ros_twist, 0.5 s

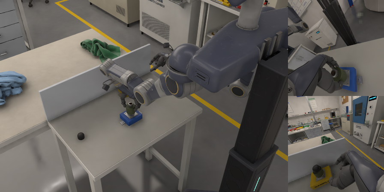R 604 -105 173, 42 58 -70, 81 -59 0, 29, tips 15 16 124, 15 77 125, 7 44 74, -10 40 66, -22 39 59. L 496 128 85, 0 0 -100, 84 54 0, 43, tips 14 -17 125, 24 -75 126, 6 -75 126, -10 -43 56, -22 -42 51. Base. Camera -431 804 1119, 59 -49 -64, -64 -77 0

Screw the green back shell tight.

right_twist: {linear: {x: 0.000, y: 0.001, z: 0.000}, angular: {x: 0.00, y: 0.00, z: 0.00}}
right_gripper: {position: 0.029}
right_thumb: {thumb_x: 0.000, thumb_y: 0.000, thumb_z: 0.000}
right_index: {index_x: 0.000, index_y: 0.000, index_z: 0.000}
right_middle: {middle_x: 0.000, middle_y: 0.000, middle_z: 0.000}
right_ring: {ring_x: 0.000, ring_y: 0.000, ring_z: 0.000}
right_little: {little_x: 0.000, little_y: 0.000, little_z: 0.000}
left_twist: {linear: {x: -0.001, y: 0.000, z: -0.001}, angular: {x: -0.01, y: 0.00, z: 1.02}}
left_gripper: {position: 0.053}
left_thumb: {thumb_x: 0.000, thumb_y: 0.009, thumb_z: 0.000}
left_index: {index_x: 0.000, index_y: -0.010, index_z: 0.000}
left_middle: {middle_x: 0.000, middle_y: -0.009, middle_z: 0.000}
left_ring: {ring_x: 0.000, ring_y: 0.002, ring_z: 0.012}
left_little: {little_x: 0.000, little_y: 0.004, little_z: 0.009}
cmd_vel: {linear: {x: 0.000, y: 0.000}, angular: {z: 0.000}}
